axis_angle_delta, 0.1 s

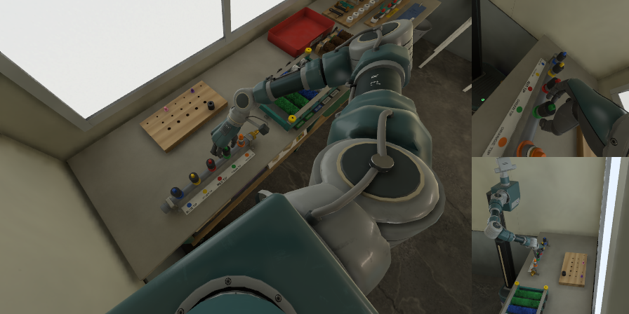R 384 -187 108, 2 0 -100, -8 100 0, 45, tips 15 17 124, 24 77 126, 6 77 126, -10 40 66, -22 40 59. Base. Head -34 66. Camera 101 -39 753, 33 -23 -91, -57 -82 0

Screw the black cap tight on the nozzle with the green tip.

position: 0.0 0.1 -0.1; rotation: 0.00 0.00 1.00 24.5; gripper: 4.5; thumb: 0.0 0.0 0.0; index: 0.0 -0.1 0.0; middle: 0.0 0.0 0.0; ring: 0.0 0.0 0.0; little: 0.0 0.0 0.0
base: 0.0 0.0 0.0
